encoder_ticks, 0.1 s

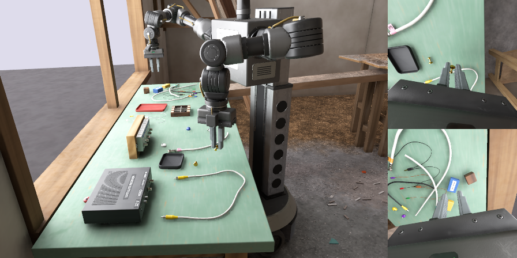R joints 142 69 -135 126 -84 16 -107, 374 -461 942, 0 0 -100, 93 -36 0, 24. L joints 119 69 -123 112 -82 6 -8, 420 495 876, 0 1 -100, -66 75 1, 13. Torso joints 645. Base. Camera 775 1266 1294, -31 -87 -39, -93 36 -5
3660,2828,510,3485,1097,2231,826,24,3405,2838,647,3322,1119,2121,1954,13,645,0,0,2048

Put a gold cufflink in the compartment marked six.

3660,2829,509,3484,1097,2230,824,24,3404,2784,652,3429,1151,2126,2143,1,646,0,0,2048
